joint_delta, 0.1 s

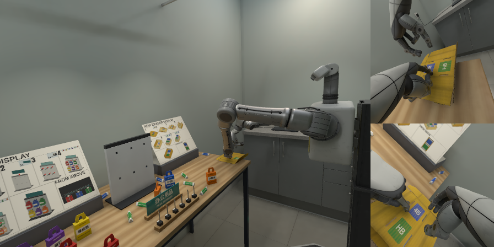R joints 61 50 -63 110 50 -78 62, 671 -149 78, -12 -4 -99, 98 17 -13, 39, tips 14 23 134, 26 79 135, 7 79 135, -11 43 71. L joints 99 35 -128 98 13 -10 101, 635 -22 8, 1 -2 -100, -58 81 -2, 0, tips 27 -86 102, 31 -119 131, 5 -43 70, -11 -40 63. Torso joints 706. Base. Camera 5 1235 553, 62 -76 -17, -78 -62 -7

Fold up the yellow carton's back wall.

R576439497306682459356499t500501500i500500500m500500500r501500500 L511487482496513509501500t500500500i502506502m500500500r500500500 B500500500
